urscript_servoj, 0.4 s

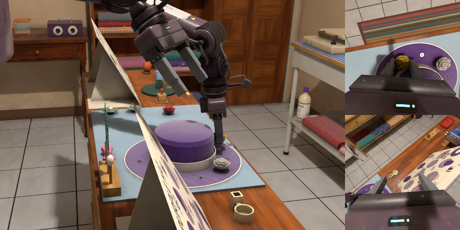R joints 130 20 -124 111 -73 -9 19, 544 -148 314, 58 -27 -77, -42 -91 0, 89. L joints 82 17 -110 45 -62 7 -60, 642 198 55, 13 -1 -99, -2 -100 0, 41. Torso joints 773. Base. Camera 517 -929 546, -1 93 -36, 100 2 2
servoj([2.2754, 0.3504, -2.1685, 1.9348, -1.2802, -0.1484, 0.3315]) # right
rq_move(48) # right
servoj([1.4369, 0.3011, -1.9195, 0.7834, -1.0872, 0.1152, -1.0403]) # left
rq_move(160) # left
set_torso([0.773])
set_base([0.000, 0.000, 0.0000])

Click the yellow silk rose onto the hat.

servoj([1.4346, 0.2948, -1.9221, 0.7696, -1.0858, 0.1204, -1.0459]) # left
rq_move(184) # left
set_base([0.000, 0.000, -0.0002])
